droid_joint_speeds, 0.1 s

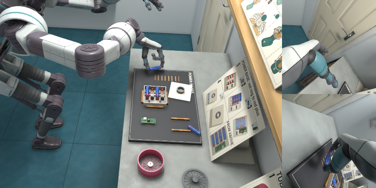R joints -37 134 67 118 46 -83 54, 768 -229 72, 13 -56 -81, 98 22 0, 38, tips 22 17 153, 21 97 155, 8 54 85. L joints 92 32 -34 123 34 -98 132, 797 83 249, 55 -70 -46, -59 -71 37, 119, tips 21 14 152, 30 -130 154, 6 -130 154. Torso joints 278. Base. Camera 521 -1450 1131, 10 69 -72, 99 -10 4

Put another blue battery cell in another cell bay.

[0.25, -0.76, -0.09, 0.31, -0.06, 1.02, -1.09, 0.80, 0.000, 0.000, 0.000, 0.000, 0.000, 0.000, 0.000, 0.001, -0.020, 0.02, -0.02, -0.02, 0.00, -0.01, -0.02, 0.01, 0.00, 0.000, 0.000, 0.000, 0.000, 0.000, 0.000, 0.000, 0.000, 0.000, 0.000, 0.000, 0.000, 0.00]
